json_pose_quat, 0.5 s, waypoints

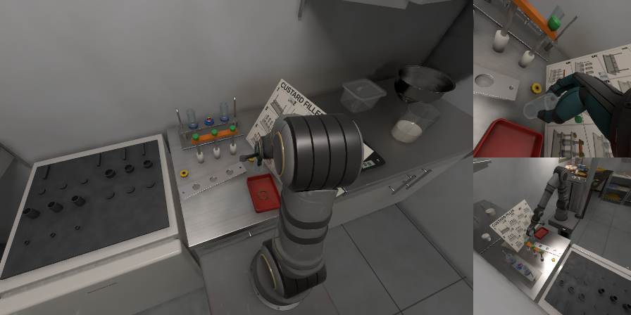R 434 -105 81, 0 0 -100, 94 -34 0, 30, tips 13 16 104, 20 58 105, 5 59 106. Base. Head -19 52. Camera 11 134 690, 59 -21 -78, -33 -94 0
{"arm": {"position": [0.434, -0.105, 0.081], "rotation": [0.000, 0.820, 0.573, -0.001], "gripper": 0.030, "thumb": [0.013, 0.016, 0.104], "index": [0.020, 0.058, 0.105], "middle": [0.005, 0.059, 0.106]}, "base": [0.000, 0.000, 0.000], "head": [-0.338, 0.899]}

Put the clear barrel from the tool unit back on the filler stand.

{"arm": {"position": [0.435, -0.105, 0.170], "rotation": [0.001, 0.814, 0.582, -0.001], "gripper": 0.015, "thumb": [0.014, 0.024, 0.103], "index": [0.020, 0.054, 0.105], "middle": [0.005, 0.054, 0.104]}}
